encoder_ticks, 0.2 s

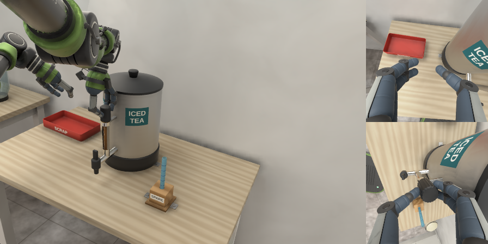R joints -52 52 32 11 -106 26, 477 296 275, 24 13 -96, 86 43 27, 25, tips 0 -21 144, 12 20 146, -12 21 146. L joints 57 -5 108 52 -94 54, 422 508 269, 54 27 -80, 44 -90 0, 34, tips 0 26 145, 12 -25 147, -12 -25 147. Torso joints 803. Base. Camera 60 -545 724, 60 65 -46, 76 -64 10
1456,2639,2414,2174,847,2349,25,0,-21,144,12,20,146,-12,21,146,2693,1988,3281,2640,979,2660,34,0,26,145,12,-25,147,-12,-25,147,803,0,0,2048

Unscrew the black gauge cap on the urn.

1455,2653,2388,2001,833,1933,10,0,9,130,12,-5,135,-12,-2,136,2692,1989,3280,2639,980,2660,34,0,27,145,12,-25,147,-12,-25,147,803,0,0,2048
